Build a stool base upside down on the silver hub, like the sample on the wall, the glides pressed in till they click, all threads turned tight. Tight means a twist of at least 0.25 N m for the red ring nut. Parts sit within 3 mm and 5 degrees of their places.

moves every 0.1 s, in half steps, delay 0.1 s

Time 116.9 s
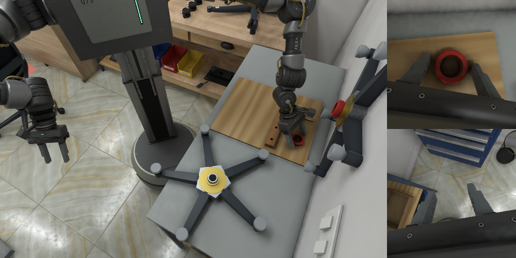C557 R367681335502582443400500497056e343583332 L596718369539582458427500432074e580614442

hold
hold
hold
hold
L498494501
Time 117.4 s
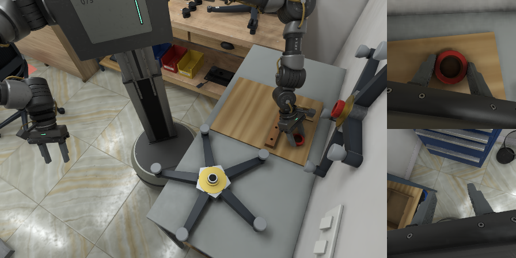C557 R367681335501582443400500497056e343583332 L596718369539582458427501432055e580614442

L493474504
L485448507
L471422507
L452412501501502502500
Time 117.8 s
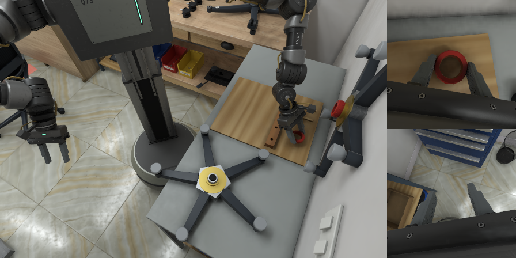C557 R367681335501582443400500497056e343583332 L593709370540582458427501432055e581609446

L429428483501506502500
L411456464500508500500
L399482448500508500500e491504433
L399494442500510500500e484508417
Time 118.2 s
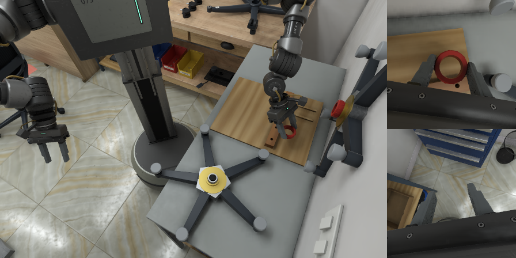C557 R367681335501582443400500497056e343583332 L579698366537582456424500435055e582607445

L399500440500510500500
L396500443500510500500
L396500445500508500500
L398500444500510500500
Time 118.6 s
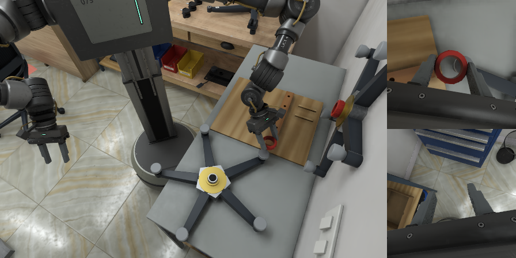C557 R367681335501582443400500497056e343583332 L555698353534582453419500441055e575611422

L398500443502510499500
L398500443502510499500e440512397
L398498443500508500500e435512403
L396500443500510500500e431510409
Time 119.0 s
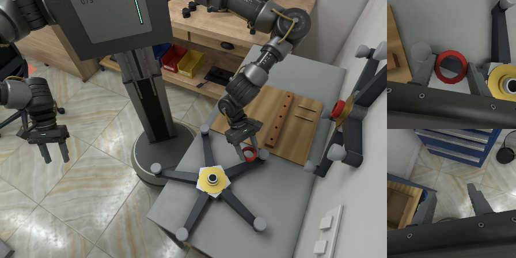C557 R367681335501582443400500497056e343583332 L537698342531582452416500446055e567613407

L398500444500510500500
L398500444500510500500
L401502446500508500500
L408508450500508500500
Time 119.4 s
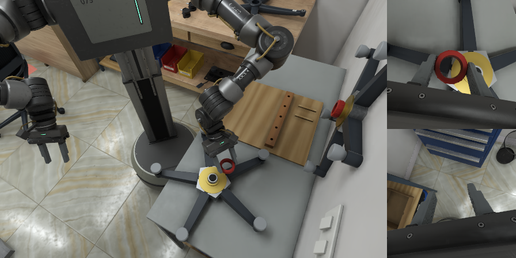C557 R367681335501582443400500497056e343583332 L516698331528582450412500452055e552616390

L437520466
L470530484
L493524498498502501500
hold
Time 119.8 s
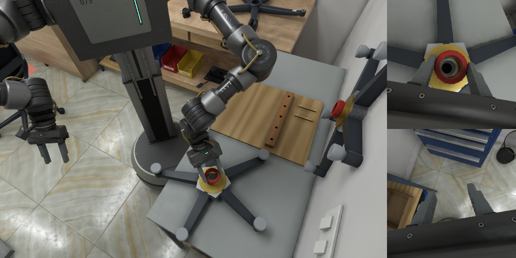C557 R366682335502582443400500497056e343583332 L505703325527582450411501454055e540620382

hold
hold
hold
L500500500
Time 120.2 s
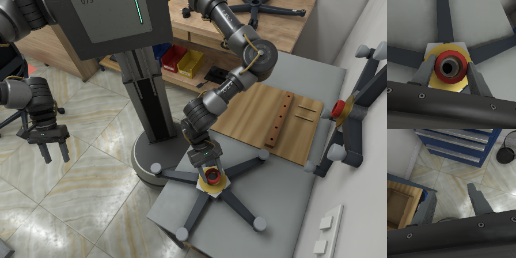C557 R367681335501582443400500497056e343583332 L505703325526582449411500455055e540621383

hold
L503504501
L500508500
L500514500
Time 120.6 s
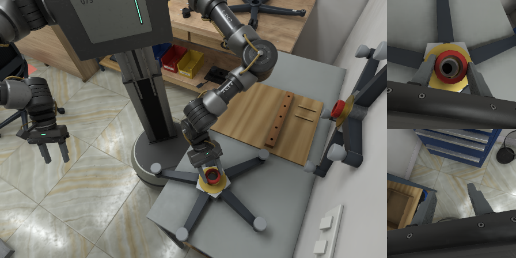C557 R367681335501582443400500497056e343583332 L505704325526582449411500455055e540621383

L498516501
L500512500
L500504500
hold
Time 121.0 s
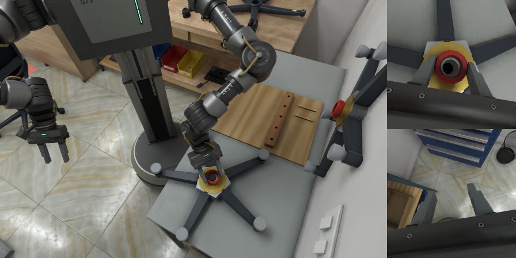C557 R367681335502582443400500497056e343583332 L505706325526582449411500455055e540622383

hold
L500502500501500502512
hold
L500500500500500500500
L500498500
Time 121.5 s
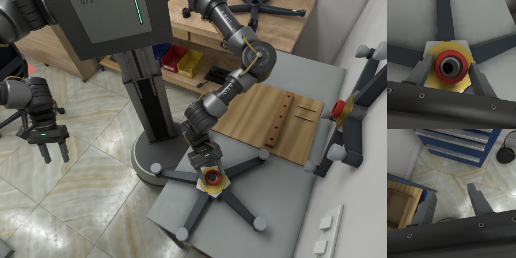C557 R367682335502582443400500497056e343583332 L505706325526582449411500455067e540622383

L498498501500500500500
L500500500508494506500
L501502502516486510500
L501504502521480512500
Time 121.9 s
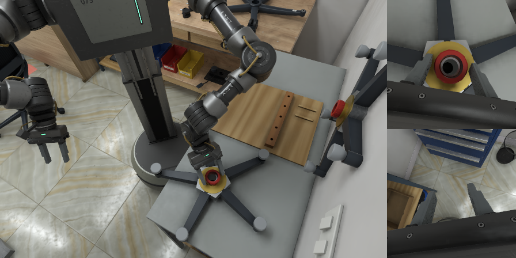C557 R367681335502582443400500497056e343583332 L505706325525584453412500452067e539622382

L501504504526478515500
L501504502527478519500
L499502503525478519500
L499504504525476519500e484480484
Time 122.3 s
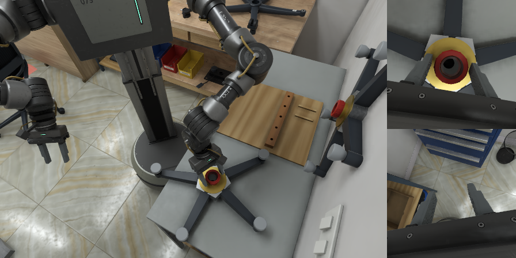C557 R367681335502582443400500497056e343583332 L505707326521594472420500440067e535621379

L497502505524476522500e483472480
L497500503522478522500e486474483
L497500503522478522500e487480487
L496500501519480521500
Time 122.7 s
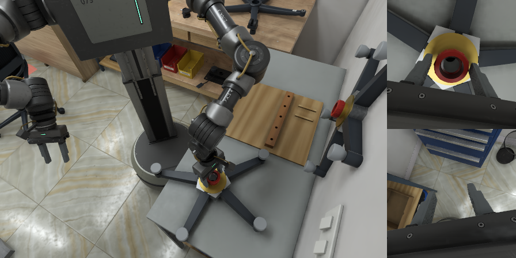C557 R367681335502582443400500497056e343583332 L505708326510599491431500427067e532616376

L496500501514482519500
L498500501507490510500
L501500502503496503500
hold
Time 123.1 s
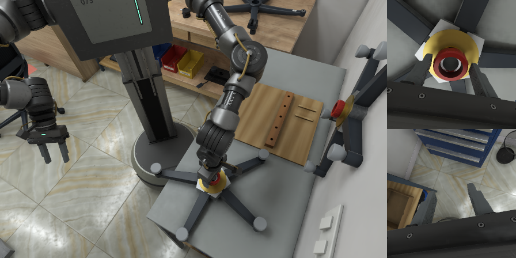C557 R367681335501582443400500497056e343583332 L504708326500600500439500421067e531616375

L500500500500500500475
hold
hold
hold
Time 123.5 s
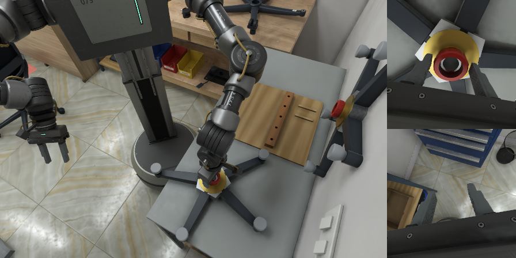C557 R367681335502582443400500497056e343583332 L504708327500600500439500420056e531616375

hold
hold
L500500500500502500500
L500508500500516500500
L500516500500536500500
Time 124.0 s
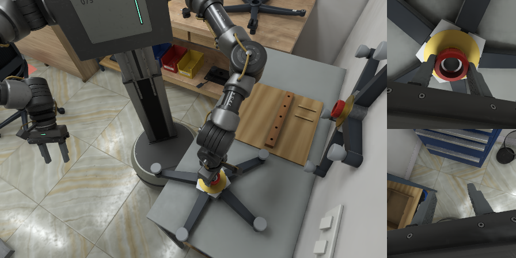C557 R367681335502582443400500497056e343583332 L504708327500600500438500421055e531616375

L500518500500564500500
L500520500500588500500
L500520500500600500500
L500520500500602500500
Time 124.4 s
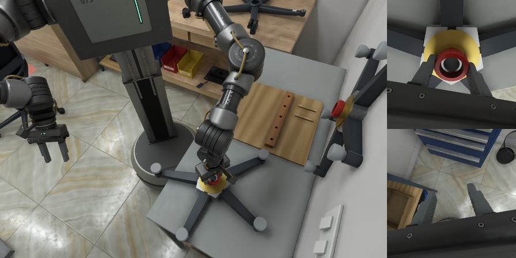C557 R366681336502582443400500497056e343583332 L504708327500600500406500467055e530613374

L500520500500602500500
L500520500500602500500
L500520500500604500500e491480492
L500520500502604499500
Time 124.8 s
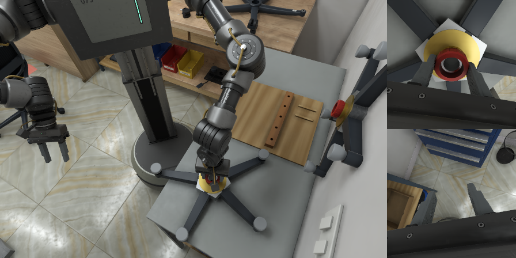C557 R366681336502582443400500497056e343583332 L504708327500600499407500537055e529608373

L500518500502604499500
L500518500502604499500
L499518498502604499500
L500518500500602500500
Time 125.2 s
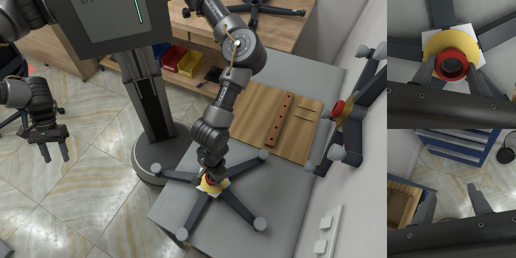C557 R366681336502582443400500497056e343583332 L504708327500600500454500589054e527603371

L500518500500604500500e492500494
L498518501502600499500
L498508501502580499500
L498500501500556500512
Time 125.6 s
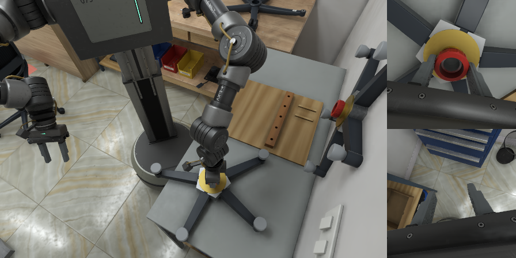C557 R366681336502582443400500497056e343583332 L504708326501600500513500599054e526601370

L498498501501530502500
L500498500
hold
hold
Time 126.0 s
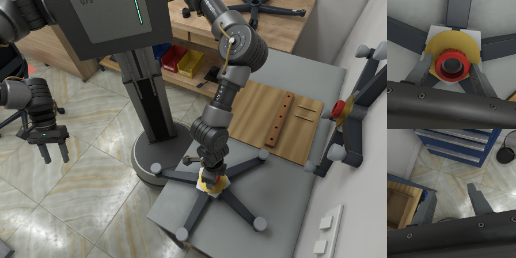C557 R366681335501582443400500497056e343583332 L504708326500600500531500595066e526598370

hold
hold
hold
L500500500502454499500
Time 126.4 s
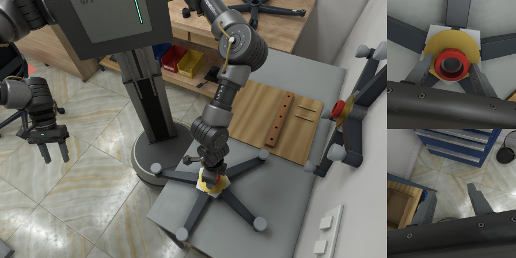C557 R367681335501582443400500497056e343583332 L504708326500600500531500595066e526598370

L498500501500408500500
L500500500500386500500
L501500502500384500500
L501502502500386500500
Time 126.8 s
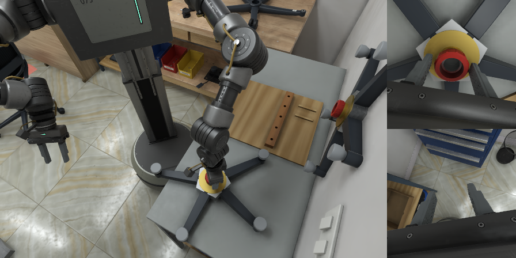C557 R367681335502582443400500497056e343583332 L504708326500600500471500596066e527602371

L500502500500386500500
L500500500500384500500
L500500500500384500500
L500500500500384500500
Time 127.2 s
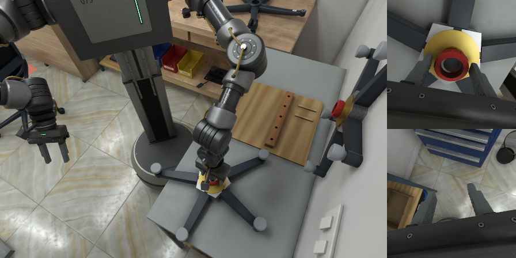C557 R367681335502582443400500497056e343583332 L504708326500600500406500534066e530609373

L500500500500386500500
L500500500500386500500
L498502501500386500500
L498500501500384500500
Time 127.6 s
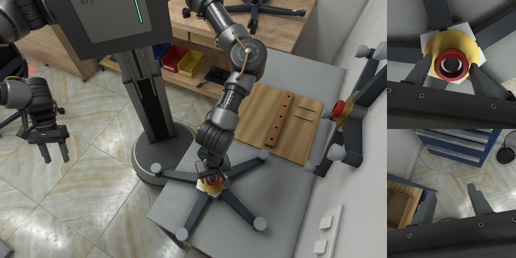C557 R367681335502582443400500497056e343583332 L504708326500600500407500464066e531613375

L500500500500386500500e498514501
L501500502502386499500e498504501
L500498500500386500500
L500498500500384500500e500502500
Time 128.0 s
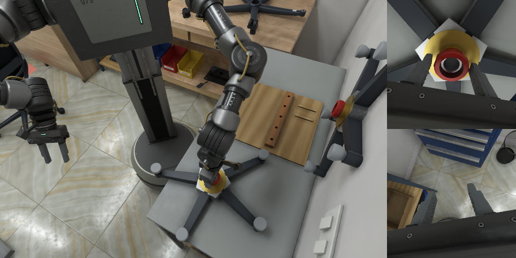C557 R367681335502582443400500497056e343583332 L504708326500600500471500404066e531617376

L500502500500382500500e500496500
L499500498500384500500
L500500500500386500500e500500500
L501500502500384500500e503498501
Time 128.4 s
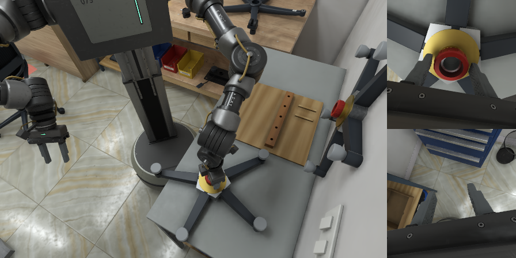C557 R367681335502582443400500497056e343583332 L504708326500600500541500409066e531618376

L500500500500384500500e500498500
L500500500500384500500e500498500
L500500500500384500500e501500502
L500498500500384500500e500498500
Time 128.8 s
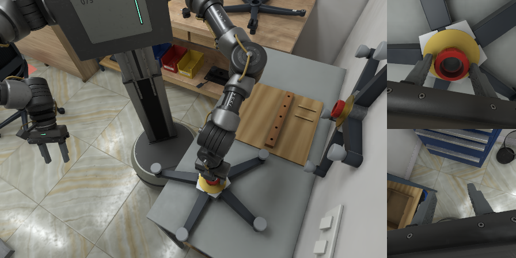C557 R367681335502582443400500497056e343583332 L504708326500600500597500478066e531617376

L500500500500384500500
L500500500500384500500e499512504
L499500503500392500500
L501500502500430500500
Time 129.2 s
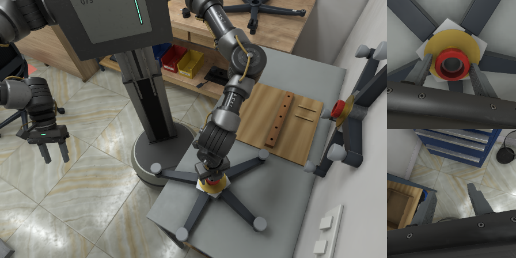C557 R367681335502582443400500497056e343583332 L504708326500600500588500547066e531619376

hold
hold
L500500500500500500476
hold
hold
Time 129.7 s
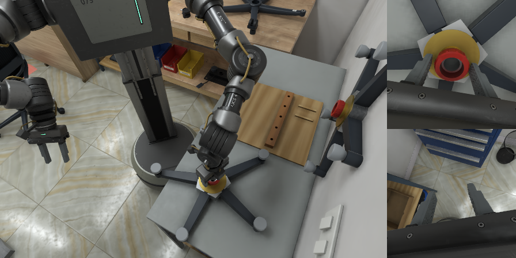C557 R367681335502582443400500497056e343583332 L504708326500600500576500565066e530620376

hold
hold
hold
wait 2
L498510501500516500500
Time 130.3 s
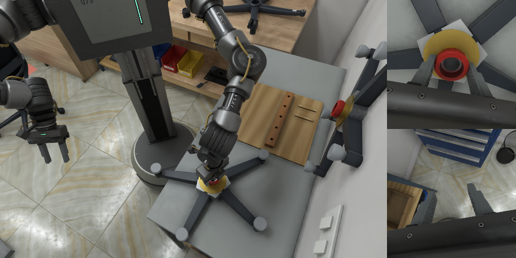C557 R367681335502582443400500497056e343583332 L504708326500600500576500565055e530620377

L498518501500538500500
L498520501500570500500
L498520501500598500500
L498520501501616502500e500484494
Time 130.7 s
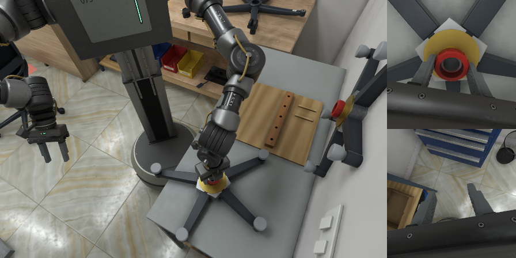C557 R366681336502582443400500497056e343583332 L504708326501600499596500527055e530618376

L500520500503620501500e496480493
L500520500502618499500e494482494
L500520500502618499500e494484496
L500520500502618499500e491484492
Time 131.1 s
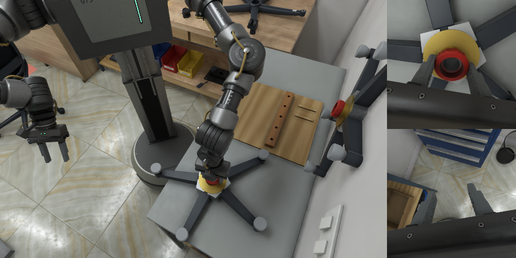C557 R366681336502582443400500497056e343583332 L504708326500600499590500456055e530614375

L500520500502618499500e489484491
L500520500500620500500e491482492
L500518500500620500500
L500518500500618500500
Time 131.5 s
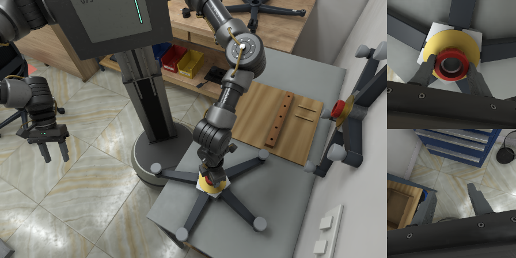C557 R366681336502582443400500497056e343583332 L504708326500600500519500402055e529607372

L500518500500618500500
L500518500500618500500
L500518500500618500500
L500518500499620498500e490498495
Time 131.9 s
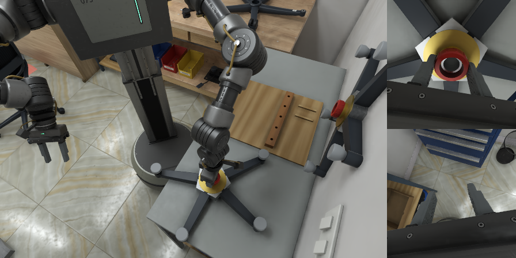C557 R366681336502582443400500497056e343583332 L504708327499600500441500419055e527602371

L500518500499618498500e496508499
L500518500500618500500e495508497
L500518500500620500500e495508497
L500518500500620500500e497514499
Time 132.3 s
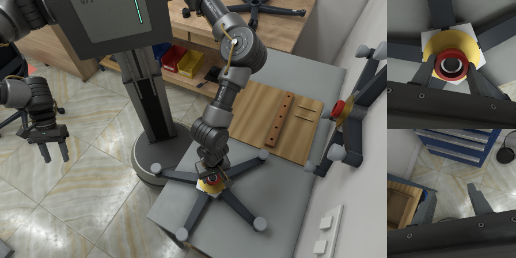C557 R366681336502582443400500497056e343583332 L504708327500600500401500489055e526601370

L499518498502616499500e494514500
L499518498502618499500e491510499
L499518498500618500500e496510499
L499518498500620500500e498514501
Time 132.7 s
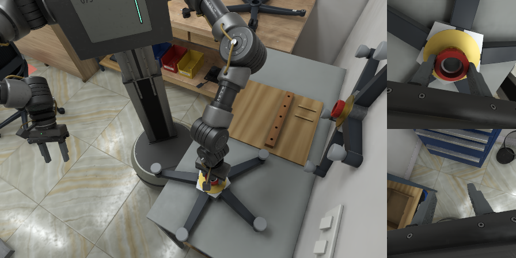C557 R366681336502582443400500497056e343583332 L504708327500600500424500565055e526602370

L500518500500618500500e501514502
L500518500500618500500e498510501
L500518500500618500500e495510497
L498518501500618500500
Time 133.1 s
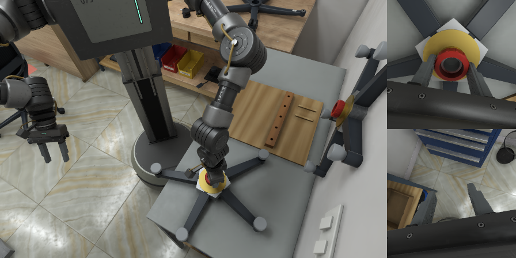C557 R366681336502582443400500497056e343583332 L504708327500600500486500599055e526602371

L498516501500614500500
L498508501500590500500
L498500501500560500512
L498498501500530500500
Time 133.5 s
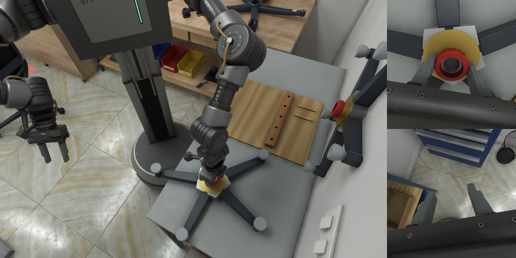C557 R367681335502582443400500497056e343583332 L504709326500600500556500583056e524598369

hold
hold
hold
hold
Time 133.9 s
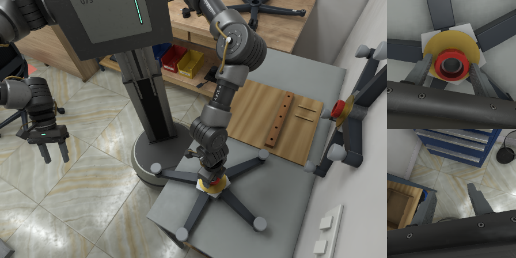C557 R367681335502582443400500497056e343583332 L504708327500600500560500580067e524597369

hold
hold
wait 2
L501500502
hold
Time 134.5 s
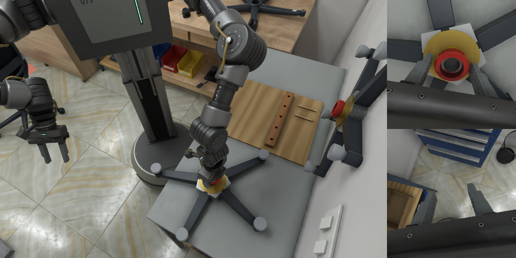C557 R367681335502582443400500497056e343583332 L504708326500600500560500580067e524597369

hold
hold
L500500500500454500500
L500500500500408500500
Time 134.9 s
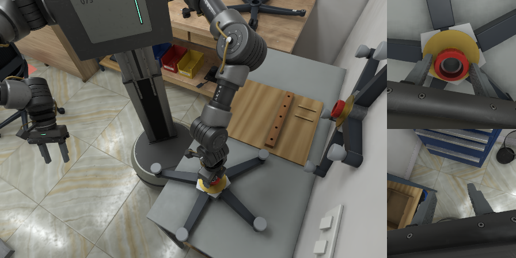C557 R367681335502582443400500497056e343583332 L504708326500600500551500586067e525598369

L501500502500384500500
L502500499500384500500
L500502500500382500500
L500502500500382500500
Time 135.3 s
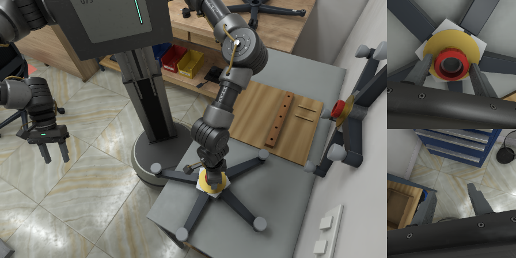C557 R367681335502582443400500497056e343583332 L504708326500600500482500598067e527602371

L500500500500384500500
L500500500500382500500
L499500503500384500500
L501500502500382500500
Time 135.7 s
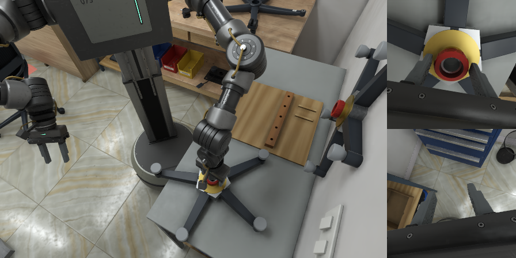C557 R367681335502582443400500497056e343583332 L504708327500600500415500553067e529608373

L500500500500382500500
L500500500500382500500
L498500501500384500500
L500500500500384500500
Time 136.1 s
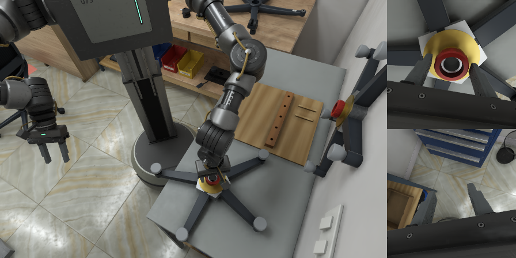C557 R367681335502582443400500497056e343583332 L504708327500600500407500463067e531615375

L500500500500382500500e499516503
L500500500500382500500e497508499
L500500500500382500500e499498498
L500500500500384500500
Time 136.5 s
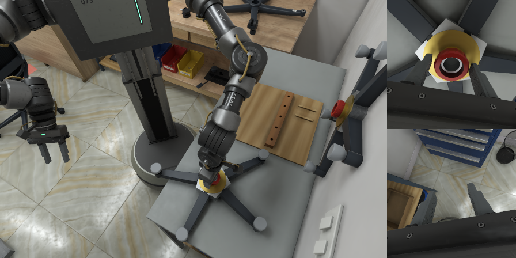C557 R367681335502582443400500497056e343583332 L504708326500600500456500410067e531618376

L500500500500382500500e500500500
L500500500500382500500e497500499
L500500500500382500500e500496500
L501500502500382500500e499498498
